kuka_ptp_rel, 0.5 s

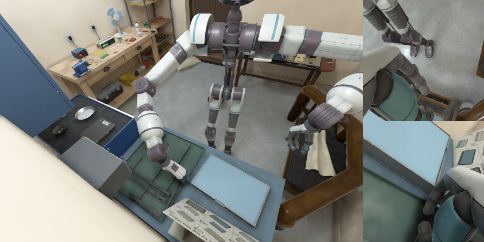R joints 65 37 -80 76 96 -46 -52, 703 -113 11, 1 0 -100, 24 97 0, 4, tips 24 41 133, 26 77 135, 9 54 93. L joints 83 88 -91 124 91 -77 -108, 412 463 208, 39 24 -89, 69 56 46, 25, tips 21 -35 153, 30 -81 155, 6 -81 155. Torso joints 565. Base. Camera 1038 142 992, -59 -33 -74, -38 92 -10

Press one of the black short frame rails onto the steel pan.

R: PTP_REL {A1 -0.62, A2 -1.69, A3 4.09, A4 -3.59, A5 0.76, A6 3.34, A7 -14.64}
R: GRIP(6.8)
R: SET_index({index_x 0.0, index_y 0.9, index_z -0.1})
L: PTP_REL {A1 -0.05, A2 0.02, A3 -0.05, A4 -0.04, A5 0.00, A6 0.05, A7 -0.07}
L: GRIP(25.0)
